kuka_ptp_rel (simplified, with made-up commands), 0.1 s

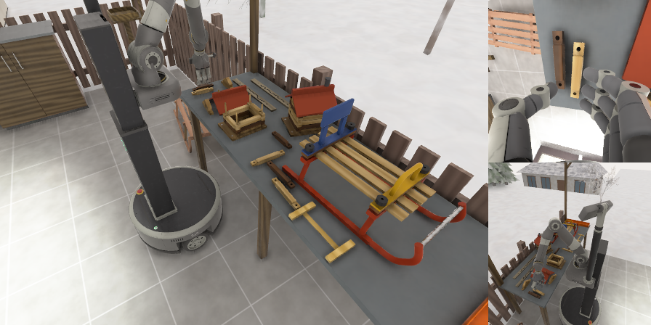R joints -11 32 23 130 -3 13 122, 408 281 110, 3 25 -97, -10 -96 -26, 39, tips 0 -32 176, 30 30 178, 0 30 178, -30 30 178. Torso joints 791. Base. Camera -172 -1186 867, 37 62 -69, 85 -53 -2

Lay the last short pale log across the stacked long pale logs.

PTP_REL {A1 1.20, A2 1.81, A3 0.67, A4 0.17, A5 0.51, A6 -2.40, A7 -0.41}
GRIP(34.0)
